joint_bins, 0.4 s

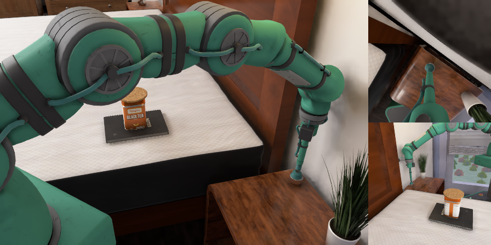R joints 26 69 14 40 -18 66 -44, 714 -318 20, 0 0 -100, 0 -100 0, 0. Torso joints 391. Camera -56 -382 674, 72 42 -55, 51 -86 0

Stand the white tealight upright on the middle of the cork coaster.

123 91 134 153 125 136 131 0 128
